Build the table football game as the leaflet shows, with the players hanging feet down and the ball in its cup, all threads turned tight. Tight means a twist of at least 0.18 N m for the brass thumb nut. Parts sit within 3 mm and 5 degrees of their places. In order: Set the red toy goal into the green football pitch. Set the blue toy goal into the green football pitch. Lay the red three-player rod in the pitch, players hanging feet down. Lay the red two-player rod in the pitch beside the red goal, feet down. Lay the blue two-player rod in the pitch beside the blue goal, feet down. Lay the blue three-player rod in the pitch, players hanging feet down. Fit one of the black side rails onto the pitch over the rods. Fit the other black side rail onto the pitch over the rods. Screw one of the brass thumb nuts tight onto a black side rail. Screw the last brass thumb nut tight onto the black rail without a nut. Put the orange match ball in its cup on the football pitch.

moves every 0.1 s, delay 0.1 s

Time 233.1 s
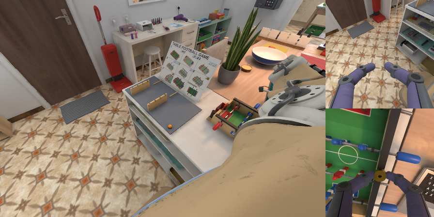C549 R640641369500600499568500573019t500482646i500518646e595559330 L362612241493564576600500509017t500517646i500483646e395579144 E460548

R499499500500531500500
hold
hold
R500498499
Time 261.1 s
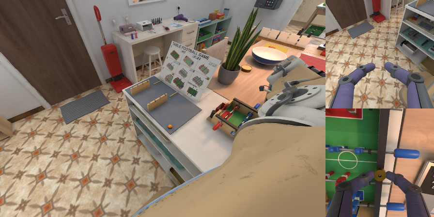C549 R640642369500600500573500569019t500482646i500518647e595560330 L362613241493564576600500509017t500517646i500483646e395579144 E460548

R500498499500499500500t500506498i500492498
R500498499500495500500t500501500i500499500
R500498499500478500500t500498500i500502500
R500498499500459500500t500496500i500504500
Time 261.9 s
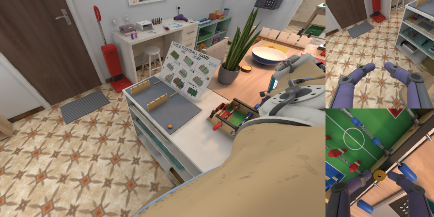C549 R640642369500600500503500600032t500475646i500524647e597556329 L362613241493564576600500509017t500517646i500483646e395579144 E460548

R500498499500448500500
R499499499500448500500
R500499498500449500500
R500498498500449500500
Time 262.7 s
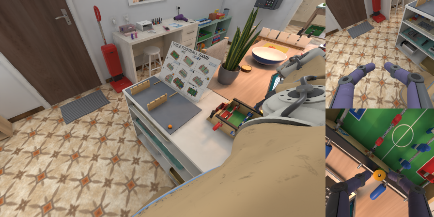C549 R640642369500600500400500509033t500475646i500524647e599552328 L362613241493564576600500509017t500517646i500483646e395579144 E460548

R500498499500449500500
R500498498500448500500
R500499498500448500500
R500499499500452500500
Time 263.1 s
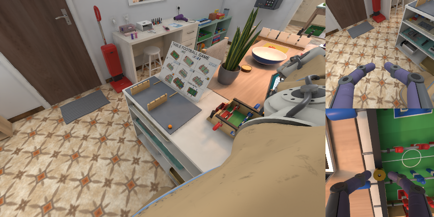C549 R640642368500600500422500438033t500475646i500524647e600551328 L362613241493564576600500509017t500517646i500483646e395579144 E460548

R500500499500470500500
R500501499
hold
hold
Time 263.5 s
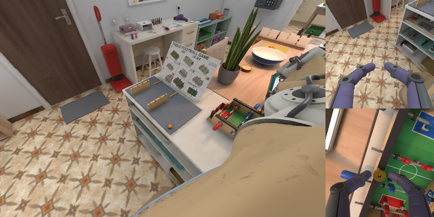C549 R640643368500600500449500414033t500475646i500524647e600552328 L362613241493564576600500509017t500517646i500483646e395579144 E460548

R500499499
Rt500504501i500494500
hold
Rt500505500
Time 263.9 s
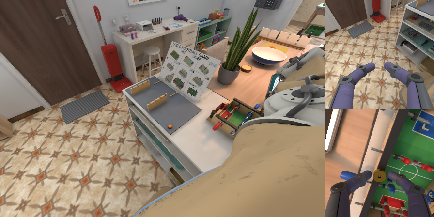C549 R640643368500600500448500415029t500477646i500522647e600552328 L362613241493564576600500509017t500517646i500483646e395579144 E460548

Rt500506500i500494500
Rt500506500i500494500
Rt500501499i500498499
Rt500511495i500483493
Rt500521490i500469484
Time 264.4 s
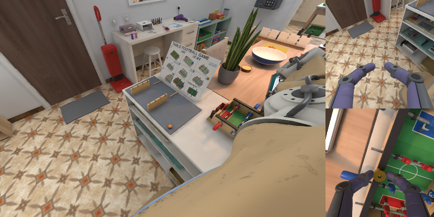C549 R640643369500600500448500415021t500481647i500518648e600552328 L362613241493564576600500509017t500517646i500483646e395579144 E460548

Rt500528486i500461477
Ri500462477
R500497499500507500500i500462477
R500497499500520500500
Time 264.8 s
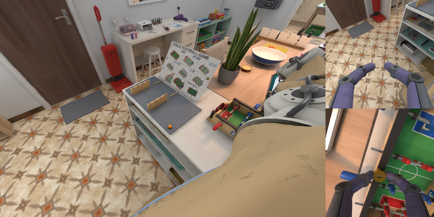C549 R640643368500600500447500415018t500482646i500516646e600552328 L362613241493564576600500509017t500517646i500483646e395579144 E460548

R500497499501522500500
R500497498501512500500e499504499
hold
R500498498
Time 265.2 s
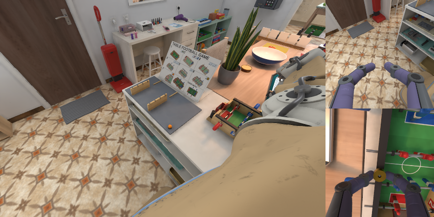C549 R640643369500600500430500429018t500482646i500516646e600552328 L362613241493564576600500509017t500517646i500483646e395579144 E460548

hold
hold
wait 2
R499497498
hold
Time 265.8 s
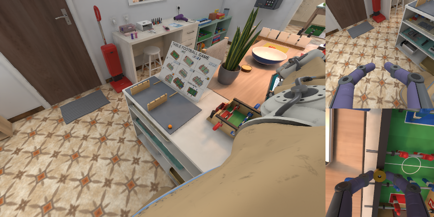C549 R640643368500600500430500429018t500482646i500516646e599553328 L362613241493564576600500509017t500517646i500483646e395579144 E460548

hold
hold
R500497498500514500500
R500497498500526500500
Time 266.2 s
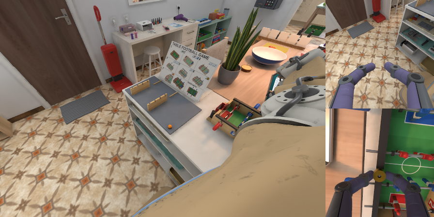C549 R640643368500600500428500430018t500482646i500516646e599553328 L362613241493564576600500509017t500517646i500483646e395579144 E460548

R500497497500520500500e500500501
R500497497500508500500
hold
hold
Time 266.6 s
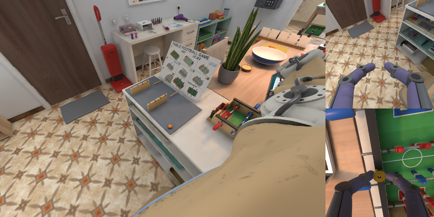C549 R640643368500600500415500448018t500482646i500516646e599553328 L362613241493564576600500509017t500517646i500483646e395579144 E460548

R499497498500509500500
R499497498500516500500
R500498498500512500500
hold
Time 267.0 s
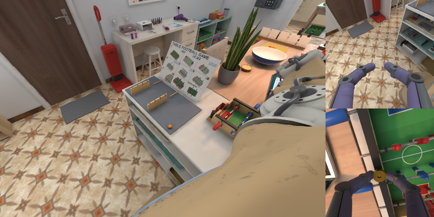C549 R640643368500600500409500459018t500482646i500516646e599553328 L362613241493564576600500509017t500517646i500483646e395579144 E460548

R499497498500502500500
hold
hold
R500497498500506500500
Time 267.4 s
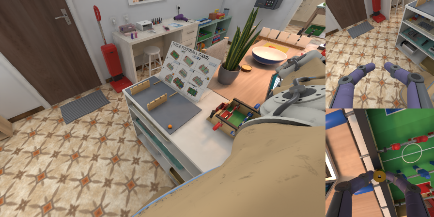C549 R640643368500600500408500461018t500482646i500516646e599554328 L362613241493564576600500509017t500517646i500483646e395579144 E460548

R500497498500511500500
R499498498500509500500
hold
hold
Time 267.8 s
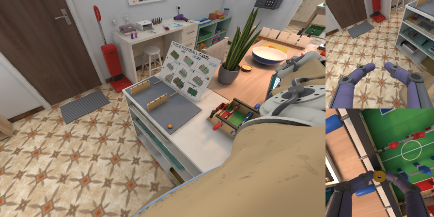C549 R640643368500600500405500470018t500482646i500516646e598554328 L362613241493564576600500509017t500517646i500483646e395579144 E460548

Rt500521491i500470485
Rt500507497i500489496
Rt500499500i500501500
Rt500497500i500503500
R500498498t500496500i500505500
Rt500495500i500507500
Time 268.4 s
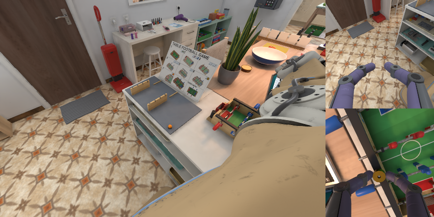C549 R640643368500600500404500471024t500478646i500519647e599554328 L362613241493564576600500509017t500517646i500483646e395579144 E460548

R500498499t500496500i500505500
Rt500499500
hold
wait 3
R500499499
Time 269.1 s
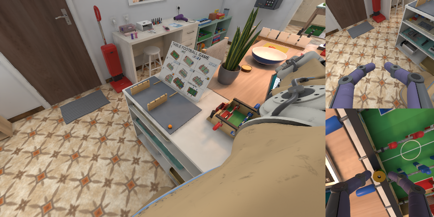C549 R640643368500600500404500471033t500475646i500524647e598554328 L362613241493564576600500509017t500517646i500483646e395579144 E460548

hold
hold
hold
R500494499
R500490499
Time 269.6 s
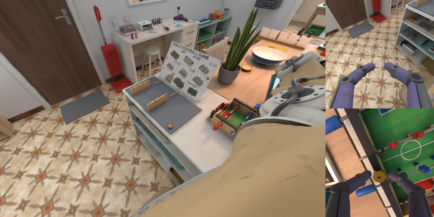C549 R640643368500600500404500471033t500475646i500524647e598555329 L362613241493564576600500509017t500517646i500483646e395579144 E460548

R500487499
R500486498500504500500
R499490498500522500500e500495501
R499495498500542500500e499499501
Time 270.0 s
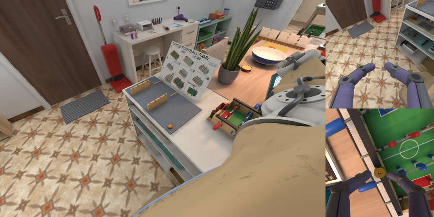C549 R640638369500600500404500473033t500475646i500524647e598553329 L362613241493564576600500509017t500517646i500483646e395579144 E460548

R500498498500551500500
R500499498500554500500
R500499499500554500500
R500498499500554500500
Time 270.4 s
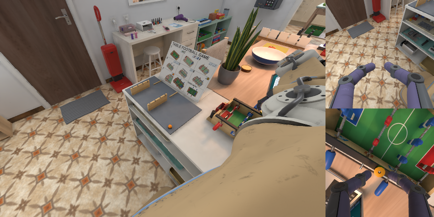C549 R640638368500600500408500540033t500475646i500524647e597554330 L362613241493564576600500509017t500517646i500483646e395579144 E460548

R500499499500554500500
R500499498500555500500e499501501
R499498498500554500500
R500498499500550500500
